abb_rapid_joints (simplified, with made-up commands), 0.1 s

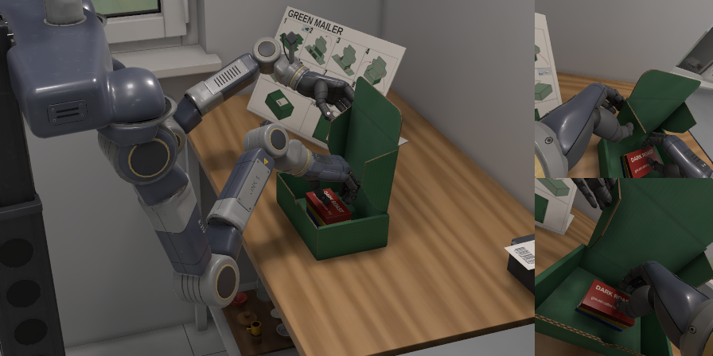R joints -3 22 -35 97 -20 -74 46, 536 -20 872, 26 7 -96, 96 -11 25, 21, tips 15 30 124, 21 66 125, 4 66 126, -12 66 121, -28 68 109. L joints 18 40 -13 74 64 -74 16, 612 88 991, -8 -86 -50, -100 10 0, 32, tips 15 -26 123, 21 -72 125, 4 -75 125, -12 -75 122, -28 -77 110. Torso joints 565. Base. Camera -191 -1319 1769, 35 79 -50, 91 -41 0
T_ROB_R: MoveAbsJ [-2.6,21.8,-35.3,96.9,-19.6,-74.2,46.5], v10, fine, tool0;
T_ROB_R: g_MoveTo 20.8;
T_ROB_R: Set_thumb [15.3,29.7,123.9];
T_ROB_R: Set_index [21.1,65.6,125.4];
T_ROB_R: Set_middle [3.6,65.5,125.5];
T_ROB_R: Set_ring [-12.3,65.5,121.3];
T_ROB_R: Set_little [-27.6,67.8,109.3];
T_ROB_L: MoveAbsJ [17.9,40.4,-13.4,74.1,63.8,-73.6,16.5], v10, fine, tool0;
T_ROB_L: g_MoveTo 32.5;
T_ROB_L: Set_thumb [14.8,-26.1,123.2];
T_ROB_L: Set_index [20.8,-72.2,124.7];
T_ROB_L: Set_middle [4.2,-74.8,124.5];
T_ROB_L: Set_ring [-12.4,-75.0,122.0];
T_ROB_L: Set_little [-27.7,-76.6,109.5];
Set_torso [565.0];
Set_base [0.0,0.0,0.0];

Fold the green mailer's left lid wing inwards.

T_ROB_R: MoveAbsJ [-2.4,21.1,-35.4,95.7,-20.2,-73.0,47.0], v80, fine, tool0;
T_ROB_R: g_MoveTo 29.4;
T_ROB_R: Set_thumb [14.3,20.7,125.9];
T_ROB_R: Set_index [21.1,65.8,125.5];
T_ROB_R: Set_ring [-12.3,65.6,121.3];
T_ROB_R: Set_little [-27.1,67.5,109.3];
T_ROB_L: MoveAbsJ [18.5,40.9,-15.0,73.7,64.5,-72.6,17.1], v80, fine, tool0;
T_ROB_L: g_MoveTo 0.0;
T_ROB_L: Set_thumb [17.8,-52.1,114.2];
T_ROB_L: Set_index [20.8,-56.2,120.7];
T_ROB_L: Set_middle [4.2,-63.8,122.5];
T_ROB_L: Set_ring [-12.4,-69.0,122.0];
T_ROB_L: Set_little [-27.7,-71.6,109.5];
Set_base [0.0,-0.1,0.0];
